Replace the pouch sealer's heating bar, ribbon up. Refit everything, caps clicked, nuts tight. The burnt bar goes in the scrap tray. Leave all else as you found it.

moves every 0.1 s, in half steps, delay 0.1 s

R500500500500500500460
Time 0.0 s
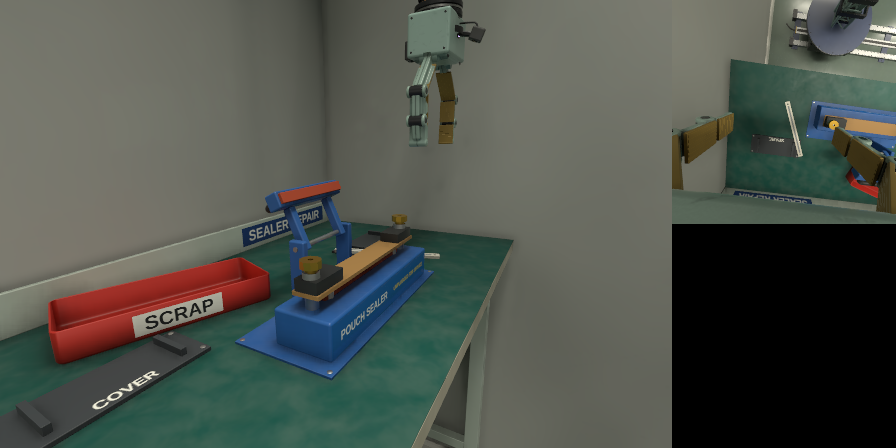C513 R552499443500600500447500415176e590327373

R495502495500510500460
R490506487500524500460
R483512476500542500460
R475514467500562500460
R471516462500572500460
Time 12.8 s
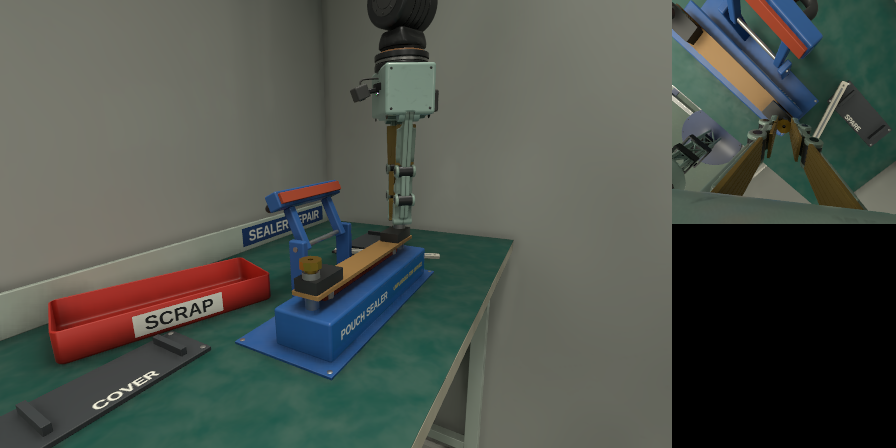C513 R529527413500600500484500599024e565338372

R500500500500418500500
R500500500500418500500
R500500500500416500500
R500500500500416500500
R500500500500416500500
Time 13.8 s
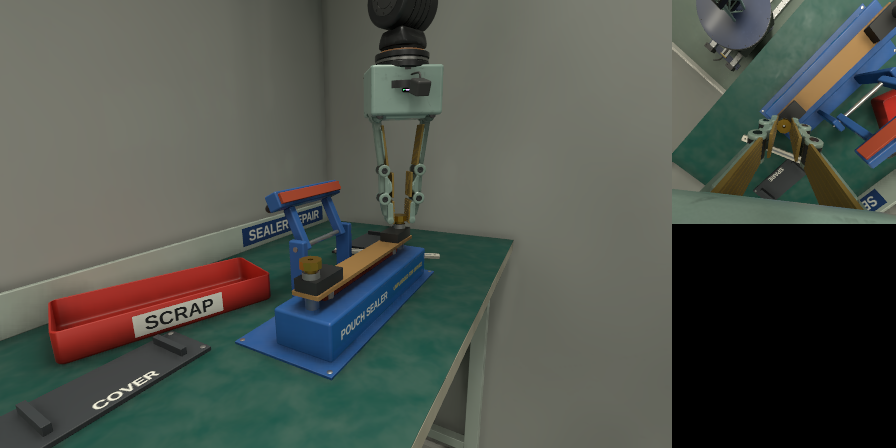C513 R529527413500600500401500485024e566338372

R500500500500416500500
R500500500500416500500
R500500500500416500500
R500500500500416500500
R500500500500416500500
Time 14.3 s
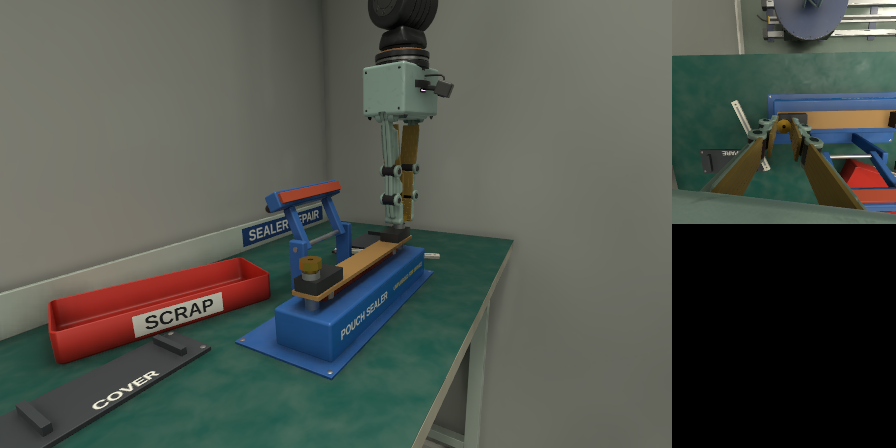C513 R530527413500600500440500420024e566338372

R500500500500416500500
R500500500500416500500
R500500500500418500500
R500500500500418500500
R500500500500416500500
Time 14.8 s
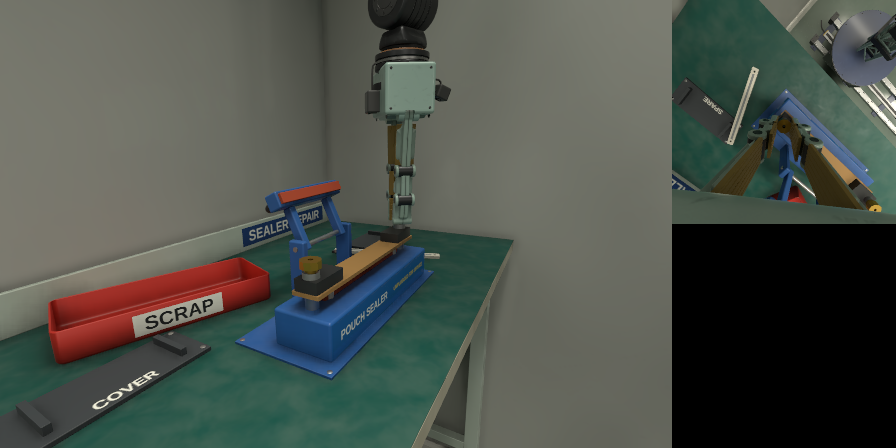C513 R530527413500600500514500401024e566338372

R500500500500416500500
R500500500500416500500
R500500500500416500500
R500500500500416500500
R500500500500416500500
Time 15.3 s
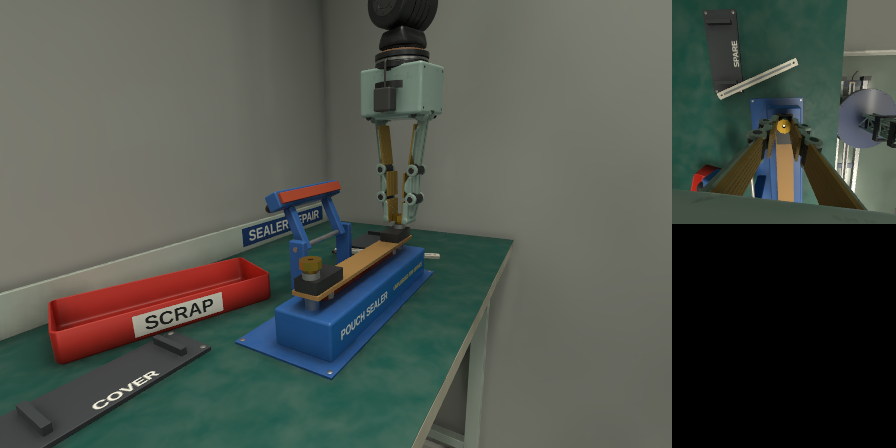C513 R530527413500600500580500440024e566338372

R500500500500418500500
R500500500500418500500
R500500500500416500500
R500500500500416500500
R500500500500418500500
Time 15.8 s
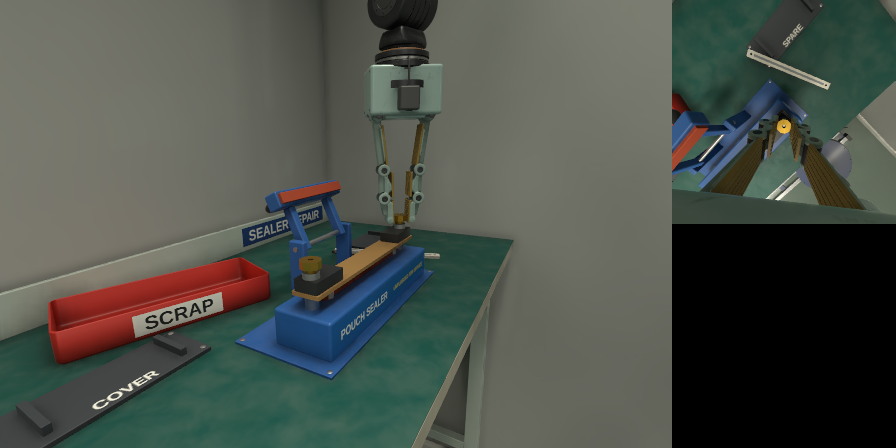C513 R529526413500600500599500514024e566338372

R500500500500434500500
R500500500500464500500
hold
hold
R500500500500500500511
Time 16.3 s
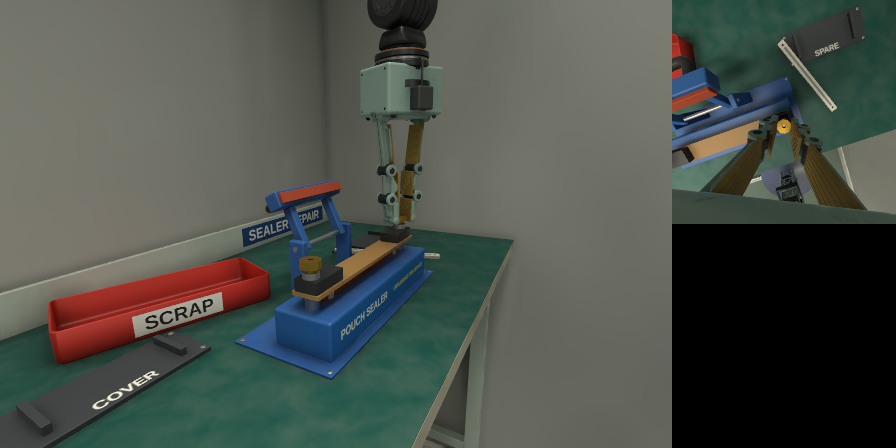C513 R529526413500600500587500550024e566338372

hold
hold
hold
R500500500500502500500
R500500500500528500500
R500500500500560500500
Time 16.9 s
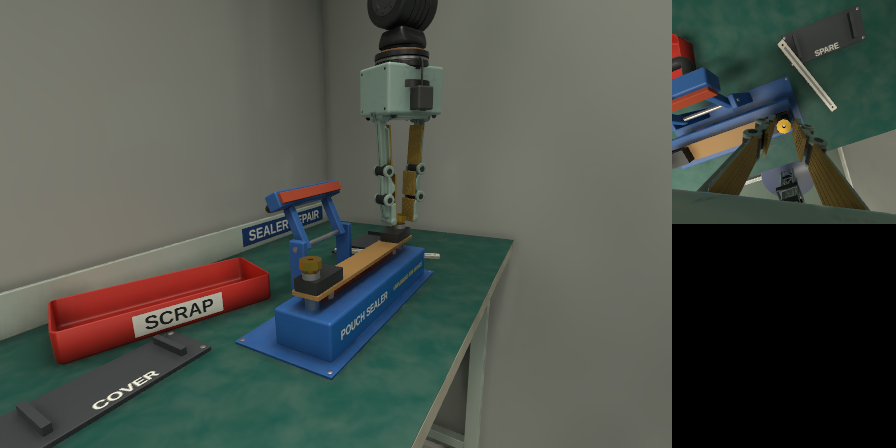C513 R529526413500600500587500550036e566338372

R500500500502578500500
R500500500502582500500
R500500500500582500500
R500500500500582500500
R500500500500582500500
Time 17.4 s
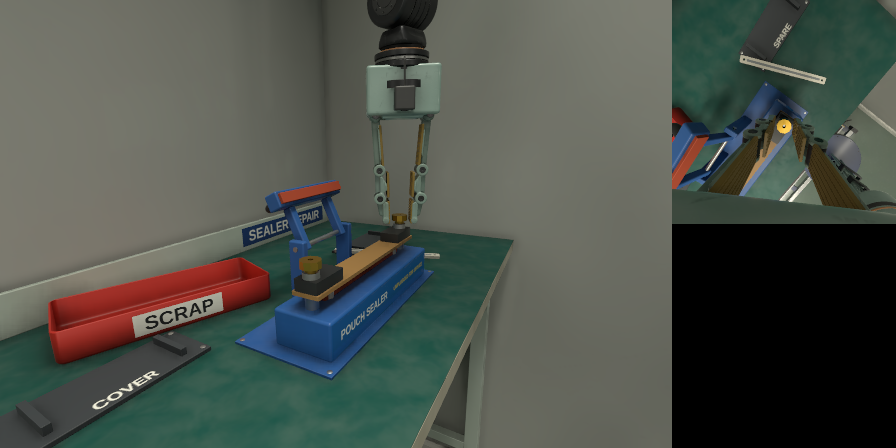C513 R529526413500600500599500485036e566337372

R500500498500582500500
R500500500500580500500
R500500500500580500500
R500500500500582500500
R500500500500582500500
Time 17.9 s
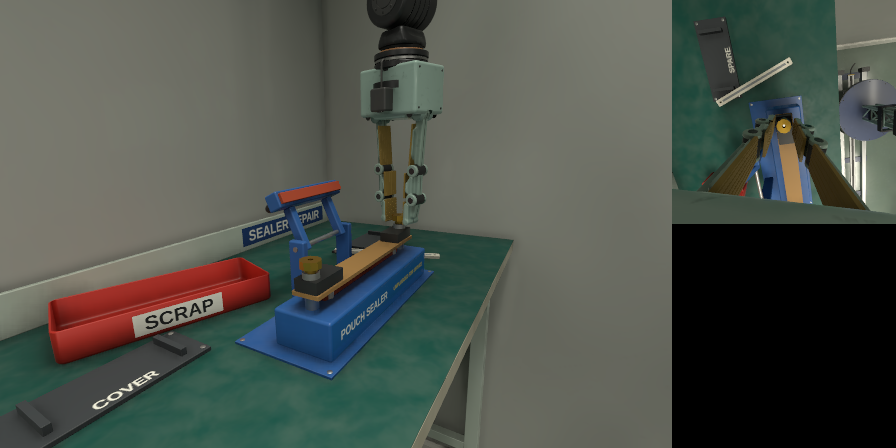C513 R529526413500600500561500421036e565338372

R500500500500582500500
R500500500500582500500
R500500500500580500500
R500500500500580500500
R500500500500582500500
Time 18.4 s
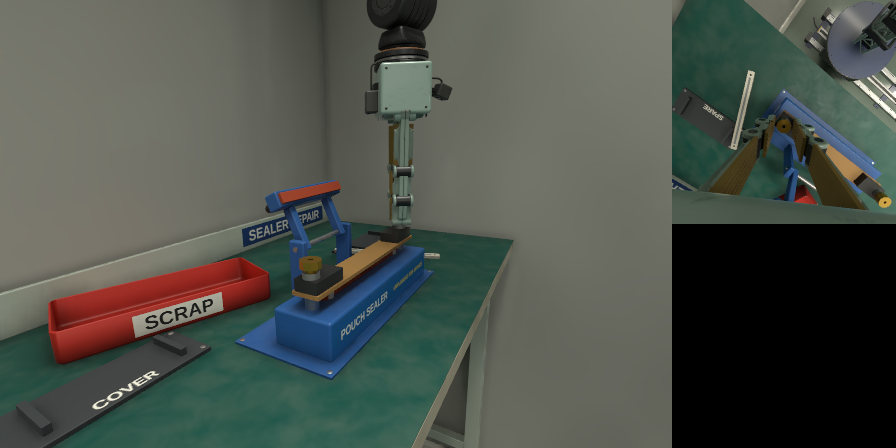C513 R529526413500600500489500401036e565338372

R500500500500582500500
R500500500500582500500
R500500500500582500500
R500500500500582500500
R500500500500580500500
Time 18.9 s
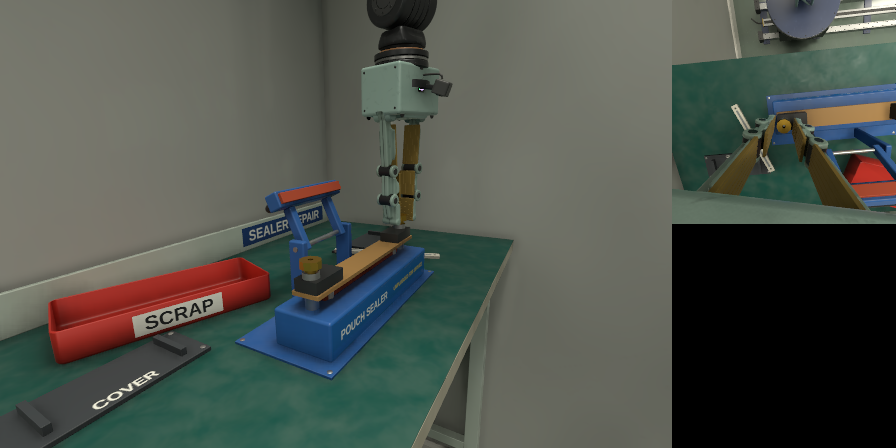C513 R529526413500600500423500436036e566338372

R500500500500580500500
R500500500500582500500
R500500500500582500500
R500500500500582500500
R500500500500582500500
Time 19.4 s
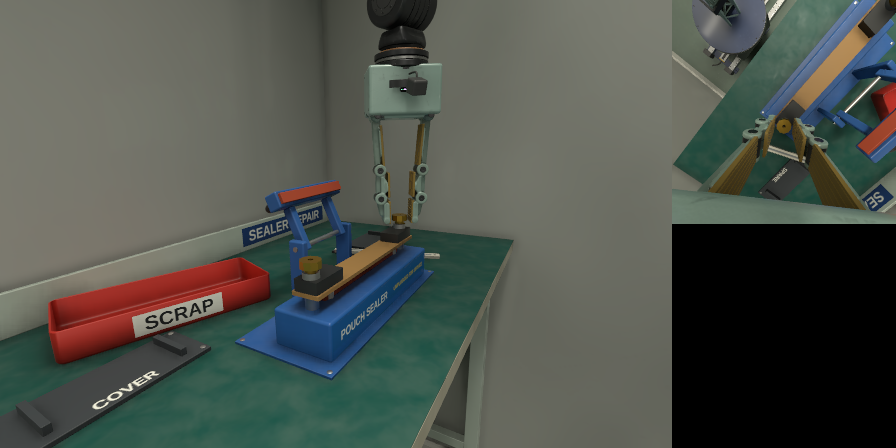C513 R529526413500600500400500506036e566338372

R500500500500580500500
R500500500500580500500
R500500500500582500500
R500500500500582500500
R500500500500582500500
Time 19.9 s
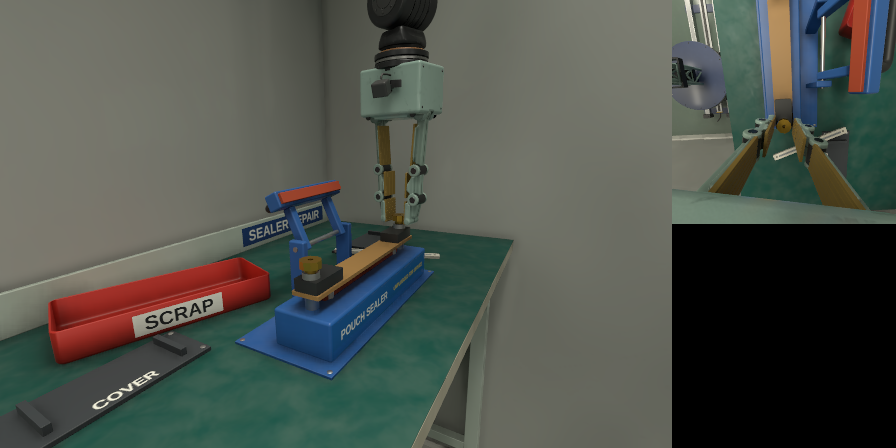C513 R529526413500600500432500574036e566338372

R500500500502582500500
R500500500502580500500
R500500500500580500500
R500500500500580500500
R500500500500554500500
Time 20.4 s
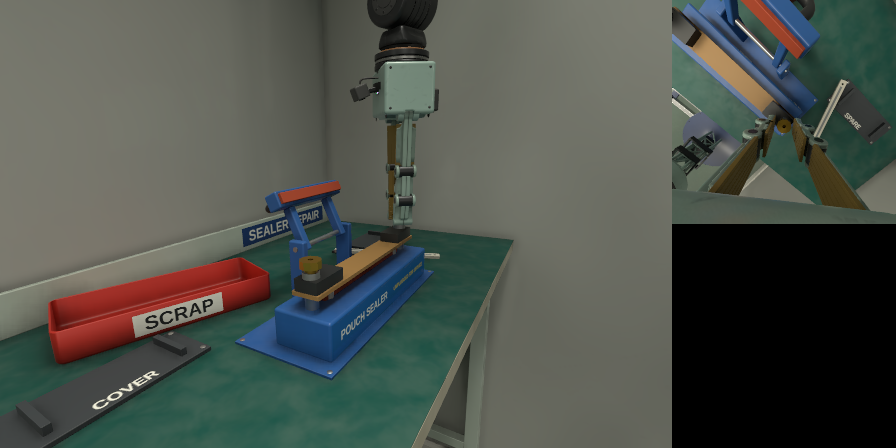C513 R529526413500600500502500600036e566338372

R500500498500522500500
hold
hold
R500500500500498500464
hold
hold
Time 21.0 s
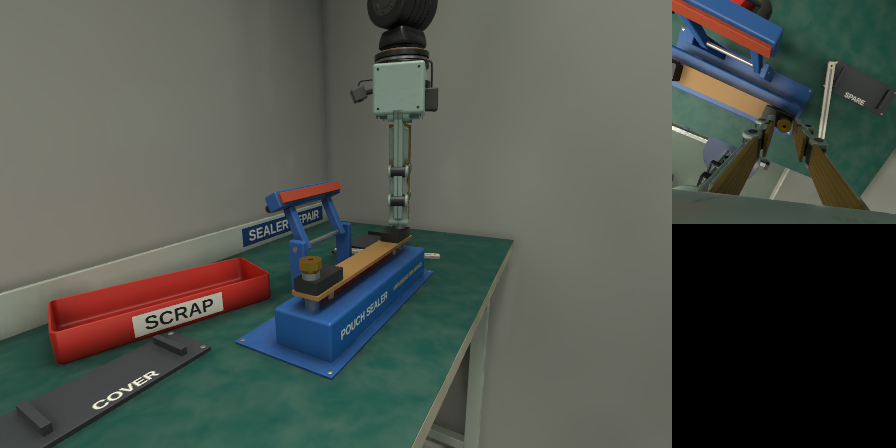C513 R530526413500600500526500597036e566338372

hold
hold
hold
R500500500500498500500
R500500500500472500500
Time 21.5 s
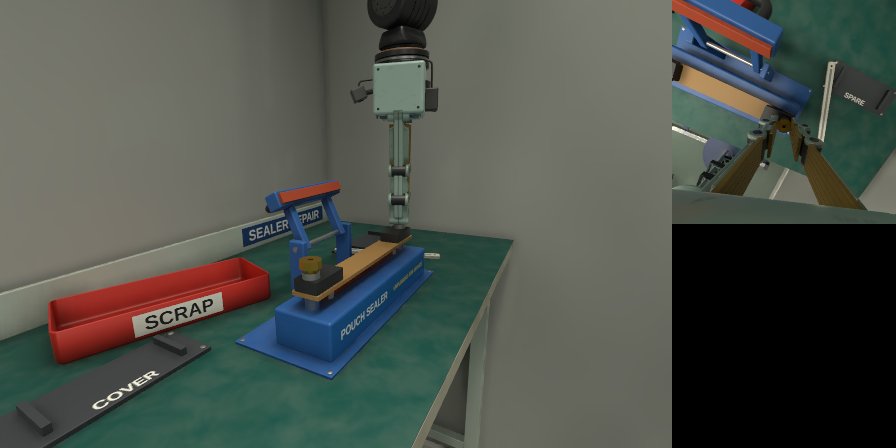C513 R530526413500600500526500597024e566338372

R500500500500440500500
R500500500500422500500
R500500500500416500500
R500500500500416500500
R500500500500416500500
